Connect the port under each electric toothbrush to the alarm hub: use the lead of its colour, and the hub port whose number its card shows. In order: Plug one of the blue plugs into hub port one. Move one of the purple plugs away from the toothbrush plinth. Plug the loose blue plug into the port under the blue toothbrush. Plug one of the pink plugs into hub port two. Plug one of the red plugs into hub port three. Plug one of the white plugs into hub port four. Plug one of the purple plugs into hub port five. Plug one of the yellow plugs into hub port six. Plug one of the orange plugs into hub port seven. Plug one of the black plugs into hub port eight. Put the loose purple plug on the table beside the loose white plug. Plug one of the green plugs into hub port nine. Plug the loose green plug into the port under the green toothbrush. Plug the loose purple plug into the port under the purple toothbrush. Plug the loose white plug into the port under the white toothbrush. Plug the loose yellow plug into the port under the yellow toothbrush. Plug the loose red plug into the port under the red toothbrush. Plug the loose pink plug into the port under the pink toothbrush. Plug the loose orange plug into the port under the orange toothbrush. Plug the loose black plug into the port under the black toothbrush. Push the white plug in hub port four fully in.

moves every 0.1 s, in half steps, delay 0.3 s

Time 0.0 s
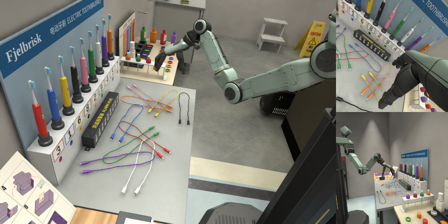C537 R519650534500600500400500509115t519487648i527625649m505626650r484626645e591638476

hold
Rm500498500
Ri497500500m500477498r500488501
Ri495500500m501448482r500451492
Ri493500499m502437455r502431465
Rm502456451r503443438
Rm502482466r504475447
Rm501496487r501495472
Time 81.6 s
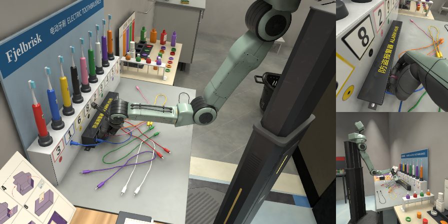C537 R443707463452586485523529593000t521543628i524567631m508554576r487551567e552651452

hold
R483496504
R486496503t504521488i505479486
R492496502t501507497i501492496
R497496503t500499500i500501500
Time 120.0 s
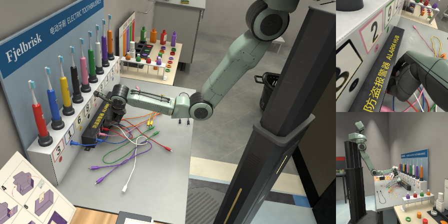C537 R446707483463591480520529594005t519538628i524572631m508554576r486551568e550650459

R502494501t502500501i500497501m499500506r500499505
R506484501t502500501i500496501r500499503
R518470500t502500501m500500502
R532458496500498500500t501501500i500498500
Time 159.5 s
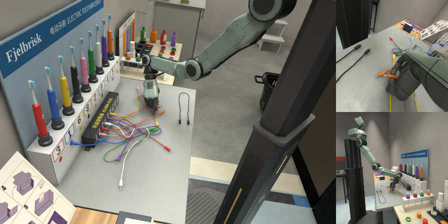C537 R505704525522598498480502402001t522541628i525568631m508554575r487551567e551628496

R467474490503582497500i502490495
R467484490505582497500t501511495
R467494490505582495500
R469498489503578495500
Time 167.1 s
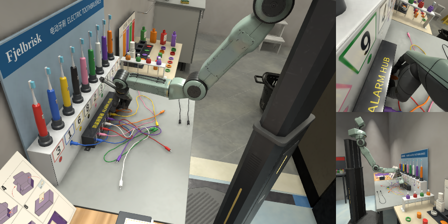C537 R451708512470593480533530590013t520534629i523579631m508554583r487548575e544632470

R533460498500498500500t501500500i500499500
R553454498500492500500
R567452496502484500500
R578462498504468501500
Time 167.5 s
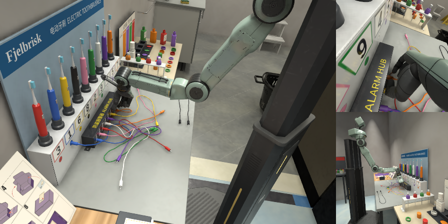C537 R455702512469593480532529590012t523534628i523579631m508552589r487548579e549635468

R582474499507452502500
R578486500507444502500
R570494502507442502500
R563498503507444504500
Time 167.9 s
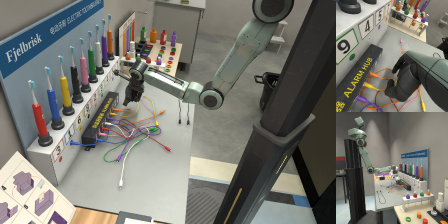C537 R469694511473593477515527595012t523534628i523578631m508552589r487548579e562639465

R558498502508448506500
R556500503505450505500
R554500503505452505500
R552500502504452507500
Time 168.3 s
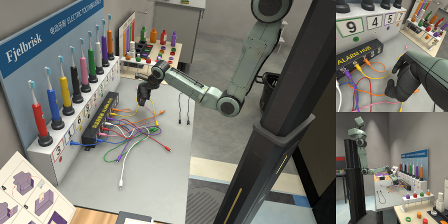C537 R485692512481594473473522594012t523534628i523578631m508552589r487548579e581643460

R552500502503454505500
R552500502503454505500
R552502502501452506500
R552502502501452506500
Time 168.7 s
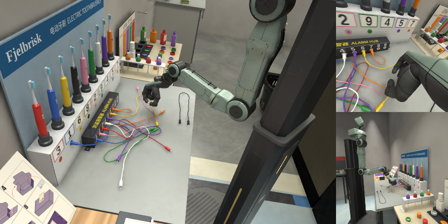C537 R497692512487594470439516578012t523534628i523578631m508552589r487548579e591643454

R552500502501452506500
R554504501499450506500
R556508503498448507500
R561512504498444507500
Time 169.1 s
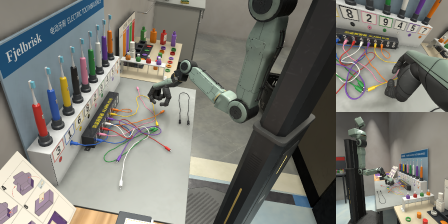C537 R509692512494595468415511551012t523534628i523578631m508552589r487548579e592643450

R564524503498440507500
R564536503495440505500
R558540502495446503500
R550538502497454503500
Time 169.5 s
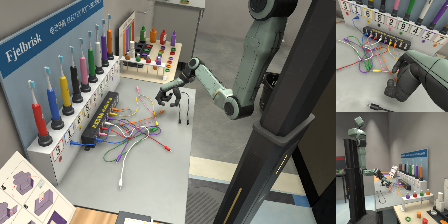C537 R522694513501594467401505512012t523534628i523578631m508552589r487548579e589643454

R537530501496466501500
R522518499498478499500
R510508500500490498500
hold
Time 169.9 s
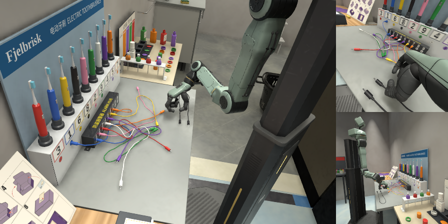C537 R535702513509594466403500475012t523534628i523578631m508552589r487548579e585643463

hold
hold
hold
R502506493
R504514485
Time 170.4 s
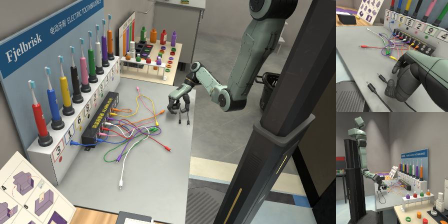C537 R537704513512593466405500468012t523534628i523578631m508552589r487548579e584642466

R510524475
R511530471
R508532475
R504530485
R502522493
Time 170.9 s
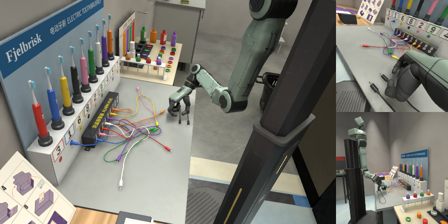C537 R538707510512593466405500468012t523534628i523578631m508552589r487548579e585643463

R502514500
R500506500
Rt499500501
hold
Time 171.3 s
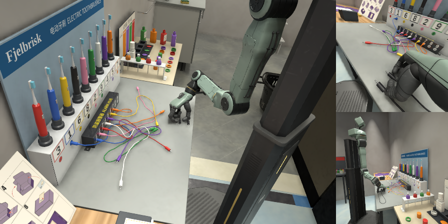C537 R539713506512593466405500468012t523534628i523578630m508552589r487548579e586643460

Rt499501501i500499501
Rt499505500i500496500
Ri500495500
Ri500495500
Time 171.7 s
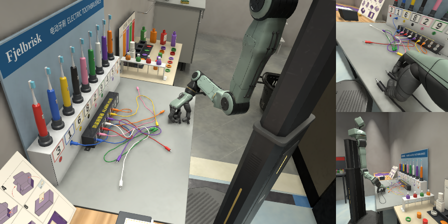C537 R539714506512593466405500468011t523535628i523577630m508552589r487548579e586643460

Ri500495500
Ri500496501
Rt500502501i501495501
Rt500499500i500499499
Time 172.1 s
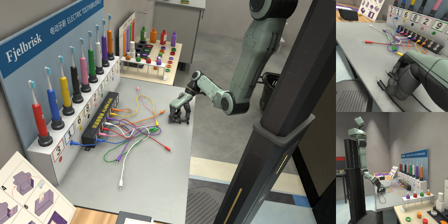C537 R539714506512593466405500468005t523539628i524573630m508552589r487548579e586643460

Rt500504498i501496497m500500497r500500497
Rt500507496i501493495m500500496r500500496
Rt500508497
Rt501509497i501492497m500500496r500500497
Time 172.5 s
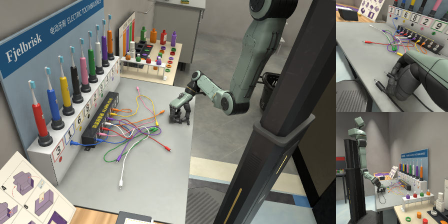C537 R539714506512593466405500468002t523539628i524569630m508552589r487548579e586643460

Rt501508498m500500496r500500497
Rt501508498m500500496r500500497
Rm500500496r500501497
Rt501509497m500500496r500501497
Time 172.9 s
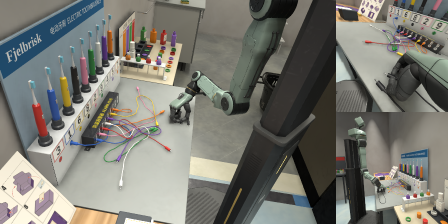C537 R539714506512593466405500468000t522541627i525567629m508552585r487548575e586643460

R500496500
R499486502m500501497r500501497
R493472506500504500500t502507498
R486458510502510500500t502504499i501495498m500501498r500501498
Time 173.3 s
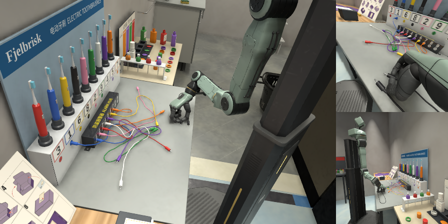C537 R539714506512593466405500468000t522542627i525567629m508553579r487549571e586643460

R471446515501520498500t502503499i501496499r500502499
R457438519501530496500
R445436521501538496500t501505498i501495497
R438434523501542496500t501506498i501493497
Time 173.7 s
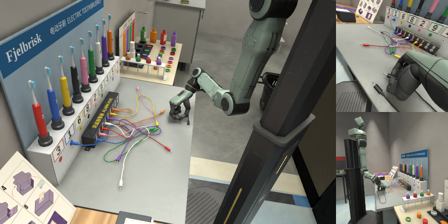C537 R538708507511594466404501472000t522542628i525567630m508554576r487550568e586643459

R433438522501546496500t501507497i501493496
R433446520502548493500t501508497i501492496
R432466518501552494500t502509496i502491495
R432486516501558494500
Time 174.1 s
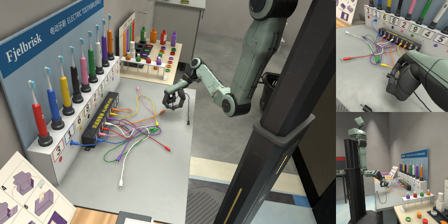C537 R526693512505594465400505499000t523542628i525567631m508554576r487552567e587643458

R437504511501558494500t502510496i502490495
R442516506499556494500
R446520505499556494500
R448520506499554494500
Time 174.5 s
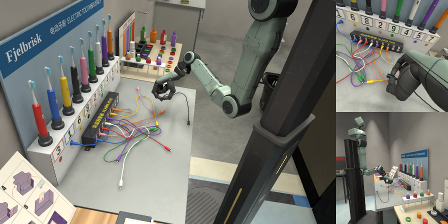C537 R510685516497594465408511538000t523542628i526567631m508554576r487552567e587643457

R448518504497552495500
R448516504497552495500
R448516504497552495500
R448516506497550495500
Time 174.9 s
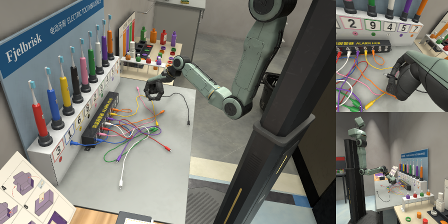C537 R497689518487594467433516572000t522542628i526567631m508554576r487552567e587643456

R450516504495550495500
R448524504493552498500
R444534505493556498500
R448540504493552498500
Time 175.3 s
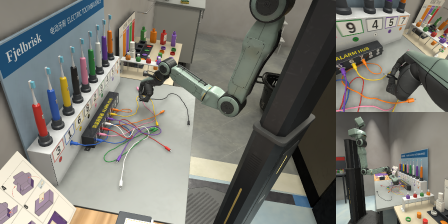C537 R485692519479593471466521592000t522542628i526567631m508554576r487552567e582643461

R453542503496542499500
R467538502496532499500
R480526501498522500500
R490514502498512500500
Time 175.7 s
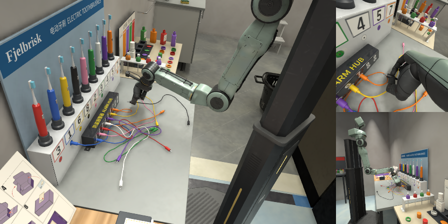C537 R473699520470592476505527596000t522542628i526567631m508554576r487552567e569641466

R496504501t503509496i501492495
Rt502506498i500494497
Rt502505499i500495498
hold
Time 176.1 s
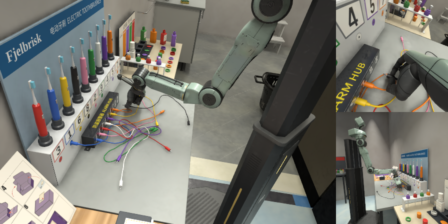C537 R467706521467592479523529593000t522542628i526567631m508554576r487552567e562639468

Rt502505498
Ri501495497
hold
hold
